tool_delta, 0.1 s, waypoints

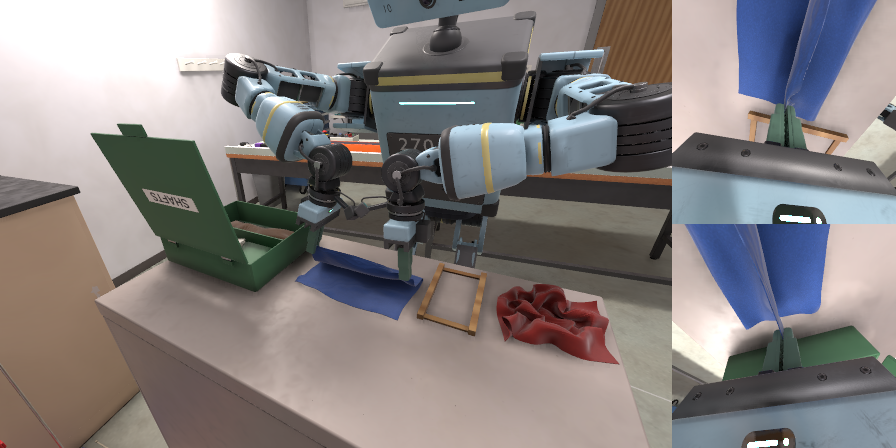R -72 359 621, -25 97 4, -47 -9 -88, 2. L 122 367 514, 2 99 -11, 48 8 87, 3. Base. Camera 420, -2 44 90, 100 5 0

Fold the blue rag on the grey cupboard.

R501512514500501501500 L502489514500500501503 B500500500
